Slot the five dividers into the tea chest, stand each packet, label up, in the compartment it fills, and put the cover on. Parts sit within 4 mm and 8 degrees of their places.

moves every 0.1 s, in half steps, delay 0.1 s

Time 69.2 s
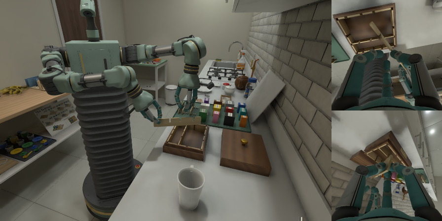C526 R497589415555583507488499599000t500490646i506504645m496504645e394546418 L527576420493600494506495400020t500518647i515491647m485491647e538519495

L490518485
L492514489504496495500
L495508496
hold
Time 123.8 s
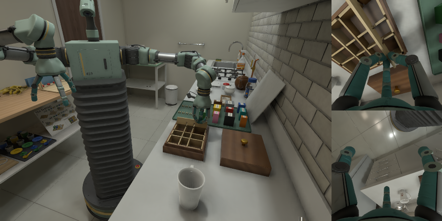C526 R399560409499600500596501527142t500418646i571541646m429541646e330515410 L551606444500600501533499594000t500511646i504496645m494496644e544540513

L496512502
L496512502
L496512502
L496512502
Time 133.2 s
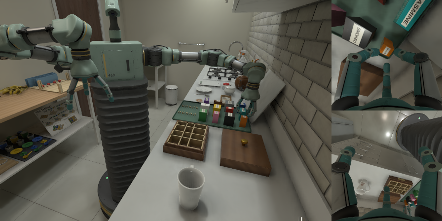C526 R432560403500600500549500587142t500418646i571541646m429541646e362511403 L622607469500600500575500567039t500527646i524486647m476487647e579539525

L497540506
L497526504
L496512502499500498500
hold
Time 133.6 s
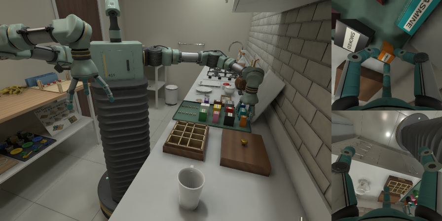C526 R432560403500600500549500587142t500418646i571541646m429541646e362511403 L622613470500600500575500566039t500527646i524486647m476487647e579540525

hold
hold
hold
Lt500496500i496503500m504502500
hold
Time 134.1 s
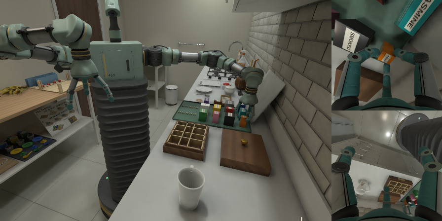C526 R432560403500600500549500587142t500418646i571541646m429541646e362511403 L621613470500600500575500566039t500527646i524486647m476487647e579540525

Li495503500m504502500
Lt500496501i495502500m504502500
Lt500499500i498501499m501501499
Lt500496498i495503497m506503497
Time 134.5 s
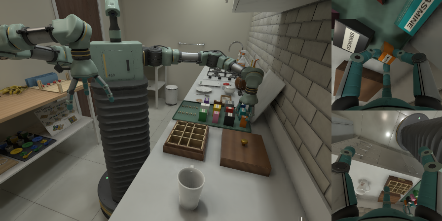C526 R432560403500600500549500587142t500418646i571541646m429541646e362511403 L621613470500600500575500566031t500524647i520489647m480488647e579540525

Lt500493496i490506495m510506495
Lt500491496i488507494m512507494
hold
Lm511507495
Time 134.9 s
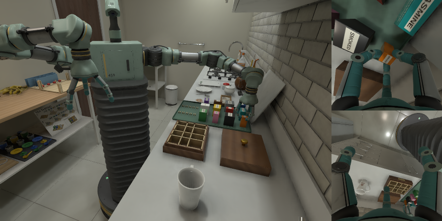C526 R432560403500600500549500587142t500418646i571541646m429541646e362511403 L622613470500600500575500566027t500522646i518490646m481489646e579540525

Lt500491496
hold
Li490507495m511507495
Lm511508495
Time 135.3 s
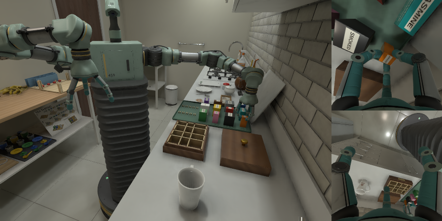C526 R432560403500600500549500587142t500418646i571541646m429541646e362511403 L621613470500600500575500566027t500522646i518490646m481489646e579540525

L498494501
L498480501
L496458502
L494424501
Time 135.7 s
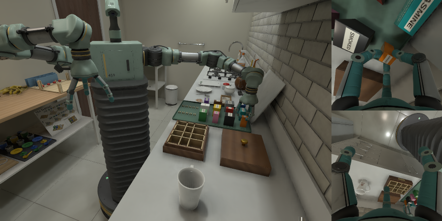C526 R432560403500600500549500587142t500418646i571541646m429541646e362511403 L622612470500600500575500566027t500522646i518490646m482489646e579540525

L487396500
L469388496
L443396491
L411424486
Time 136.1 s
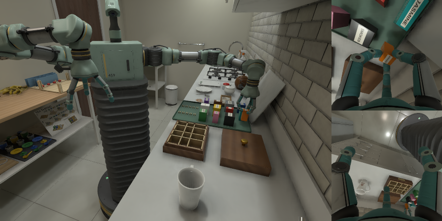C526 R432560403500600500549500587142t500418646i571541646m429541646e362511403 L620600470500600500575500566027t500522646i518490646m482489646e579537528

L385450479
L365472476
L355486472501502502500t500490496m510509495
L350492472
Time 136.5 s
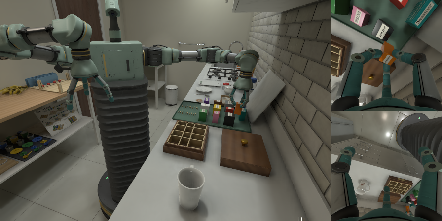C526 R432560403500600500549500587142t500418646i571541646m429541646e362511403 L605591467501600500575499566027t500522646i518490646m482489646e578536532

L347496471
L346498472
L345498471
L347498471
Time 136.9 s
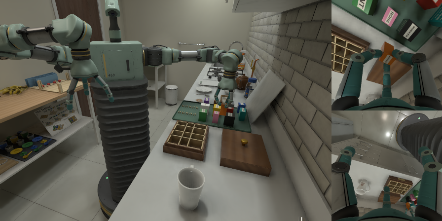C526 R432560403500600500549500587142t500418646i571541646m429541646e362511403 L580590461501600500575499566027t500522646i518490646m481490646e578536531

Re502500499 L353498473e507498440
L365496476
L378496478
L396496482
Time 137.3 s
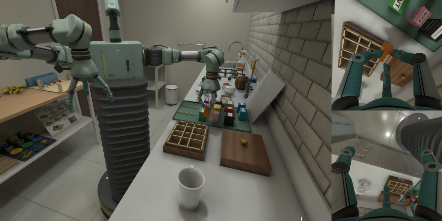C526 R432560403500600500549500587142t500418646i571541646m429541646e362511403 L557590457501600500575500566027t500522646i518490646m481490646e579536523

L411500486
L431512489
L448526491
L466540495
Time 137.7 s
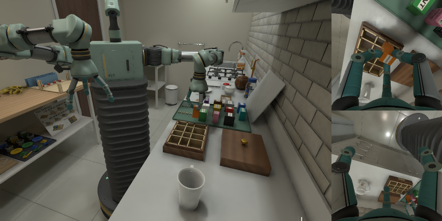C526 R432560403500600500549500587142t500418646i571541646m429541646e362511403 L545590455500600500575500566027t500522646i518490646m481490646e579536516

L479548499
L489544501
L496534500
hold
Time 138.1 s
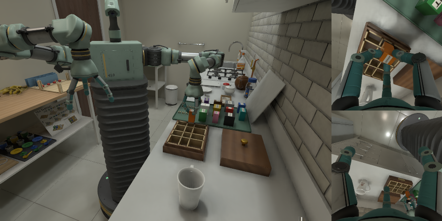C526 R432560403500600500549500587142t500418646i571541646m429541646e362511403 L541598454500600500576500566027t500522646i518490646m481490646e579539513

hold
L496500502i491507496m510510495
hold
hold
